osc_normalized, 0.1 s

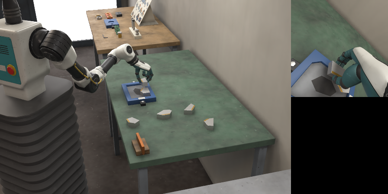R 607 -242 82, 0 0 -100, 71 -71 0, 27, tips 15 25 124, 24 68 125, 7 67 126, -10 42 56, -22 42 51. Base. Camera -918 -1071 918, 77 42 -48, 46 -89 -3

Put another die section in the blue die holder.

[0.001, 0.004, -0.003, 0.000, 0.000, 0.000, 0.73, 0.000, 0.000, 0.000, 0.000, 0.000, 0.000, 0.000, 0.000, 0.000, 0.000, 0.000, 0.000, 0.000, 0.000, 0.000, 0.000, 0.000, 0.000]
